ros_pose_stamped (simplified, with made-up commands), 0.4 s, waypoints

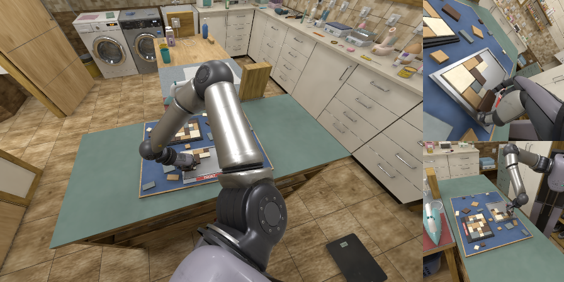R 348 -263 59, 1 0 -100, -71 -70 0, 31, tips 13 10 105, 13 68 105, 6 38 53, -8 35 48. Base. Head -57 52. Camera 92 -65 633, 34 -51 -79, -84 -55 0
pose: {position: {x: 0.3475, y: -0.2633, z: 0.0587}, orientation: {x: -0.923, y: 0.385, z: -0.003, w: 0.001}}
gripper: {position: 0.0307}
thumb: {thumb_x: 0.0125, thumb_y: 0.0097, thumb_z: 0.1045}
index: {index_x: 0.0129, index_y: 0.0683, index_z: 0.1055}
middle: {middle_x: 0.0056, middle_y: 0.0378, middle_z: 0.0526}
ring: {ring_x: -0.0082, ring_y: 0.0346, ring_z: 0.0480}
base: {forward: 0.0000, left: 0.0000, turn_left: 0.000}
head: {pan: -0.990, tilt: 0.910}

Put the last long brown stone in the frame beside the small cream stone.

pose: {position: {x: 0.3134, y: -0.2689, z: 0.0552}, orientation: {x: -0.927, y: 0.375, z: -0.001, w: 0.002}}
gripper: {position: 0.0158}
thumb: {thumb_x: 0.0126, thumb_y: 0.0227, thumb_z: 0.1035}
index: {index_x: 0.0138, index_y: 0.0560, index_z: 0.1043}
middle: {middle_x: 0.0056, middle_y: 0.0373, middle_z: 0.0532}
ring: {ring_x: -0.0082, ring_y: 0.0351, ring_z: 0.0475}
base: {forward: 0.0001, left: 0.0000, turn_left: 0.000}
